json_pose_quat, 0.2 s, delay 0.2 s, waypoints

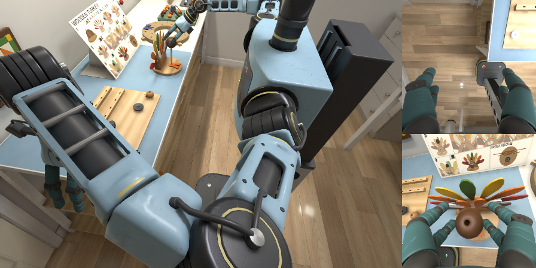R 469 -513 944, 64 15 -75, 0 -98 -19, 68, tips 19 -42 131, 19 42 131, -19 32 132, -19 -32 131. L 420 343 1073, 0 0 -100, 0 -100 0, 112, tips 19 66 131, 19 -66 131, -19 -66 131, -19 66 131. Base. Camera 193 534 1468, 4 -66 -75, -99 -15 8
{"right": {"position": [0.469, -0.513, 0.944], "rotation": [0.090, -0.935, 0.032, -0.341], "gripper": 0.068, "thumb": [0.019, -0.042, 0.131], "index": [0.019, 0.042, 0.131], "middle": [-0.019, 0.032, 0.132], "ring": [-0.019, -0.032, 0.131]}, "left": {"position": [0.420, 0.343, 1.073], "rotation": [0.000, 1.000, 0.000, -0.001], "gripper": 0.112, "thumb": [0.019, 0.066, 0.131], "index": [0.019, -0.066, 0.131], "middle": [-0.019, -0.066, 0.131], "ring": [-0.019, 0.066, 0.131]}, "base": [0.000, 0.000, 0.000]}

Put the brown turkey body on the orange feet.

{"right": {"position": [0.469, -0.513, 0.940], "rotation": [0.085, -0.936, 0.033, -0.341], "gripper": 0.069, "middle": [-0.019, 0.023, 0.131], "ring": [-0.019, -0.024, 0.129]}, "left": {"rotation": [0.000, 1.000, 0.000, 0.000]}}
